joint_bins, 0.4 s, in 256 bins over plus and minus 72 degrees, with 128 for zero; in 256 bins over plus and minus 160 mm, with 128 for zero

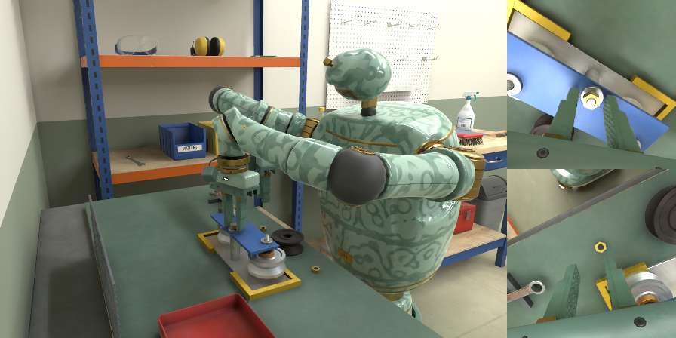R joints 129 37 -97 132 -98 99 -106, 351 -118 114, -1 1 -100, 22 98 0, 29. L joints 110 12 -83 89 140 -122 -42, 496 10 115, 0 0 -100, 31 -95 0, 29. Torso joints 236. Base. Camera 822 716 446, -45 -85 -26, -88 47 0

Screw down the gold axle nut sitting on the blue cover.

128 128 128 128 128 128 128 67 144 128 107 128 131 152 203 68 128 128 128 128
